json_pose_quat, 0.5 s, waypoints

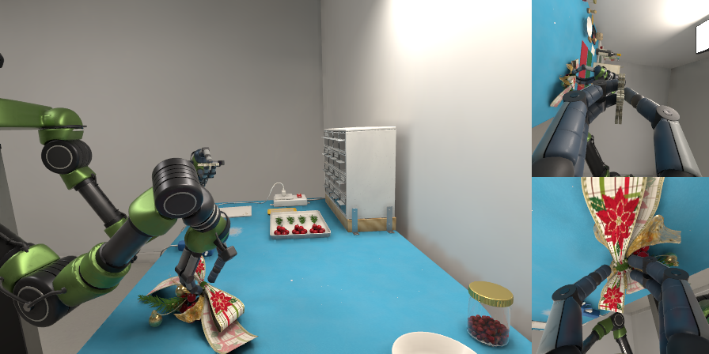R 652 -243 63, -21 19 -96, -67 -74 0, 24, tips 0 -22 146, 12 19 146, -12 21 147. L 610 100 262, 45 -89 2, 3 4 100, 1, tips 0 9 144, 12 -8 146, -12 -8 145. Camera 808 -790 364, -3 99 -17, 100 2 -6
{"right": {"position": [0.652, -0.243, 0.063], "rotation": [0.051, -0.922, 0.358, 0.135], "gripper": 0.024, "thumb": [0.000, -0.022, 0.146], "index": [0.012, 0.019, 0.146], "middle": [-0.012, 0.021, 0.147]}, "left": {"position": [0.610, 0.100, 0.262], "rotation": [0.697, 0.678, 0.177, 0.150], "gripper": 0.001, "thumb": [0.000, 0.009, 0.144], "index": [0.012, -0.008, 0.146], "middle": [-0.012, -0.008, 0.145]}}

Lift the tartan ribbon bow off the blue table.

{"right": {"position": [0.651, -0.241, 0.057], "rotation": [0.051, -0.923, 0.358, 0.136], "gripper": 0.025, "index": [0.012, 0.023, 0.148], "middle": [-0.012, 0.020, 0.147]}, "left": {"thumb": [0.000, -0.015, 0.131], "index": [0.012, 0.017, 0.130], "middle": [-0.012, 0.017, 0.130]}}
